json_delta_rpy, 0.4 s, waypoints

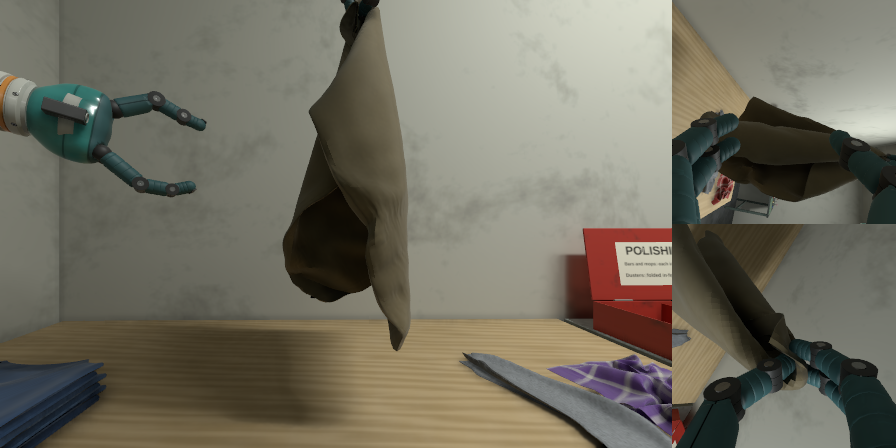R 556 -42 1432, 64 22 -74, 52 58 62, 0, tips 0 2 143, 12 12 148, -12 18 144. L 553 217 1213, 60 -78 -15, 9 -12 99, 80, tips 0 49 146, 12 -48 147, -12 -47 147. Base. Head 0 0. Camera 198 0 1111, 100 0 0, 0 -100 0

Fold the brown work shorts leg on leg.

{"right": {"position": {"x": -1.2, "y": -5.4, "z": -2.7}, "rotation": {"roll": 9.1, "pitch": 7.1, "yaw": -4.4}, "thumb": {"thumb_x": 0.0, "thumb_y": 25.4, "thumb_z": -18.9}, "index": {"index_x": 0.0, "index_y": -29.7, "index_z": -16.1}, "middle": {"middle_x": 0.0, "middle_y": -15.3, "middle_z": -6.4}}, "left": {"position": {"x": -3.7, "y": 6.2, "z": -1.7}, "grip": 0.64, "thumb": {"thumb_x": 0.0, "thumb_y": 0.0, "thumb_z": 0.1}, "index": {"index_x": 0.0, "index_y": -0.4, "index_z": 0.0}, "middle": {"middle_x": 0.0, "middle_y": -0.4, "middle_z": 0.0}}, "base": {"forward": 0.0, "left": -0.3, "turn_left": 0.0}}
